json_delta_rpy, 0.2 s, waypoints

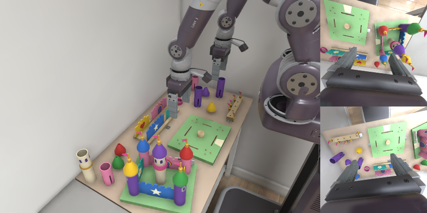R 340 -85 321, 0 0 -100, 0 100 0, 94. L 391 202 306, 0 0 -100, 0 100 0, 94. Base. Camera 115 793 784, 42 -69 -59, -87 -50 -3

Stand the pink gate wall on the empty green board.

{"right": {"position": {"x": -0.7, "y": -0.3, "z": 0.3}, "rotation": {"roll": 0.1, "pitch": -0.1, "yaw": 0.0}}, "left": {"position": {"x": -0.8, "y": -0.3, "z": 0.3}, "rotation": {"roll": 0.1, "pitch": -0.1, "yaw": 0.0}}, "base": {"forward": 24.0, "left": 33.2, "turn_left": -0.8}}
